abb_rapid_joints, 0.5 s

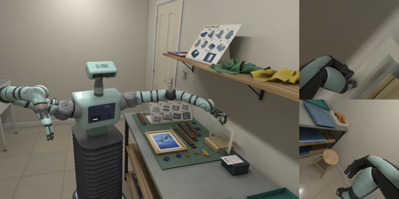R joints 65 120 -31 123 128 -79 57, 408 -357 1153, 0 0 -100, 100 3 0, 33, tips 13 17 105, 20 62 105, 6 62 105. L joints 87 86 -91 48 82 -69 91, 530 756 1028, 6 25 -97, -23 -94 -26, 0, tips 13 -35 104, 21 -44 105, 5 -44 105. Torso joints 218. Base. Camera 1328 -421 1635, -79 52 -33, 54 84 5
T_ROB_R: MoveAbsJ [64.8,119.5,-30.7,123.0,128.0,-79.4,57.0], vmax, fine, tool0;
T_ROB_R: g_MoveTo 32.8;
T_ROB_R: Set_thumb [12.8,16.5,104.6];
T_ROB_R: Set_index [20.1,62.1,105.0];
T_ROB_R: Set_middle [5.6,61.8,105.1];
T_ROB_L: MoveAbsJ [87.0,85.7,-91.4,47.7,81.5,-69.2,90.6], vmax, fine, tool0;
T_ROB_L: g_MoveTo 0.0;
T_ROB_L: Set_thumb [12.7,-34.5,104.2];
T_ROB_L: Set_index [20.5,-43.9,105.4];
T_ROB_L: Set_middle [4.9,-44.4,105.0];
Set_torso [217.6];
Set_base [0.0,0.0,0.0];

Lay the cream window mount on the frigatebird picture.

T_ROB_R: g_MoveTo 32.6;
T_ROB_R: Set_thumb [12.8,16.9,103.8];
T_ROB_R: Set_middle [5.5,61.3,105.1];
T_ROB_L: MoveAbsJ [90.9,86.0,-89.1,45.5,82.5,-73.6,86.9], vmax, fine, tool0;
T_ROB_L: Set_thumb [14.8,-50.3,97.4];
T_ROB_L: Set_index [17.5,-35.9,102.1];
T_ROB_L: Set_middle [4.4,-38.5,101.7];
Set_base [0.1,-0.1,0.0];
